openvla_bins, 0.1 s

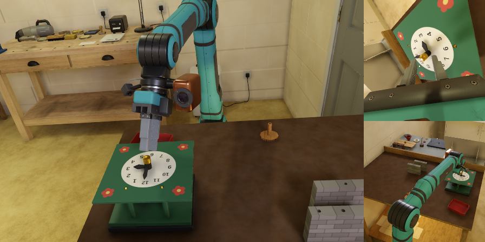R -78 58 670, -9 99 -4, 32 6 95, 34. Base. Camera 1453, -10 -85 -51

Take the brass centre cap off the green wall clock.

128 132 128 128 128 128 79 128 128 128
